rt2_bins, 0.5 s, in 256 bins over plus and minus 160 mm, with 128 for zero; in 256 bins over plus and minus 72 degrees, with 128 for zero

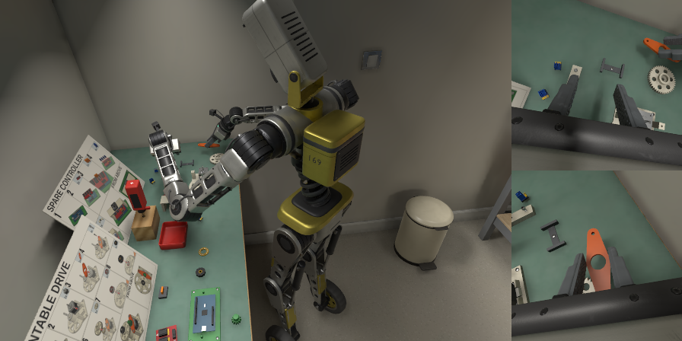R 604 -7 65, 57 42 -71, 59 -81 0, 33. L 571 214 137, 55 -39 -74, -58 -82 0, 52. Base. Camera -508 727 902, 58 -53 -61, -71 -70 -6

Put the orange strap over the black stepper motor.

0 74 186 164 128 128 141 203 128 128 128 128 128 128 135 128 128 128
